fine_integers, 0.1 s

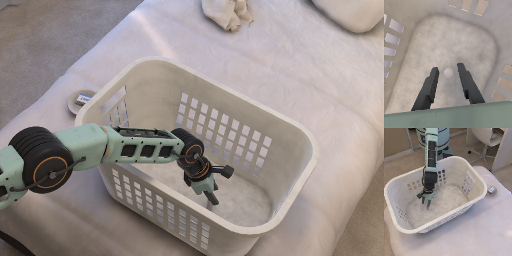R 825 234 95, 42 -14 -90, -23 -97 4, 36. Camera 477 -511 1423, 20 58 -79, 97 -22 8
82460,23409,9530,29513,-3316,6833,3615

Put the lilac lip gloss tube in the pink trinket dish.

82390,23432,6612,29574,-3323,6709,3615
